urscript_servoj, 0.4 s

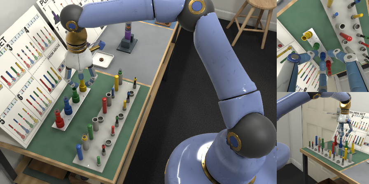R joints -131 -57 -114 80 -53 75 -101, 589 -123 134, 1 0 -100, -50 86 -1, 26, tips 0 -21 146, 18 10 146, -19 10 147. Torso joints 532. Base. Camera 257 420 801, 15 -64 -75, -95 -31 7
servoj([-2.2831, -0.9959, -1.9909, 1.3975, -0.9173, 1.3162, -1.7679])
rq_move(208)
set_thumb([0.000, -0.021, 0.146])
set_index([0.018, 0.010, 0.146])
set_middle([-0.019, 0.010, 0.147])
set_torso([0.532])
set_base([0.000, 0.000, 0.0000])

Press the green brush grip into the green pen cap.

servoj([-2.0522, -0.9662, -1.9787, 1.4973, -0.9102, 1.2794, -1.9178])
rq_move(207)
set_index([0.019, 0.011, 0.146])
set_middle([-0.018, 0.010, 0.147])
set_base([0.000, 0.000, 0.0001])
